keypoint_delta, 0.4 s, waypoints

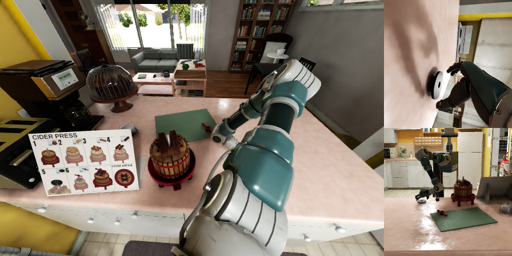R 279 547 329, 28 64 -72, 95 -8 31, 85, tips 15 -3 125, 24 97 125, 6 96 125, -9 40 65, -21 39 59. Base. Head -61 41. Camera 591, 0 66 75, 100 0 0

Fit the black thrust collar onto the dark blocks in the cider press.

R500504499495499498506499502t500497500i500503500m500503500r500500500l500499499 B501500500
